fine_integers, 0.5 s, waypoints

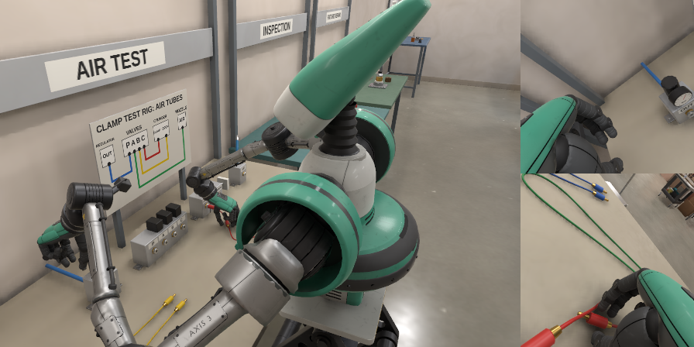R 461 -354 16, 0 -1 -100, -89 -45 0, 24, tips 15 27 124, 23 66 125, 6 67 125, -10 40 66, -22 39 59. L 501 242 254, 0 0 -100, -100 0 0, 24, tips 15 -27 124, 24 -66 125, 6 -66 125, -10 -41 66, -21 -39 60. Base. Camera -136 691 798, 37 -82 -44, -91 -41 1
46085,-35400,1631,26672,-16467,91,2437,1513,2706,12399,2327,6613,12525,587,6674,12489,-986,4040,6566,-2152,3918,5920,50108,24184,25356,22214,-22209,-3,2411,1506,-2710,12424,2367,-6629,12531,648,-6613,12543,-963,-4051,6627,-2137,-3934,5982,0,0,0

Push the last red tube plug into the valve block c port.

46008,-35380,1197,26737,-16506,18,5342,1513,1516,12399,2331,8918,12427,589,7870,12492,-989,4068,6588,-2105,3955,5961,50107,24179,25353,22220,-22205,3,2445,1519,-2628,12457,2374,-6650,12539,643,-6585,12520,-969,-4071,6558,-2105,-3947,6009,13,3,4
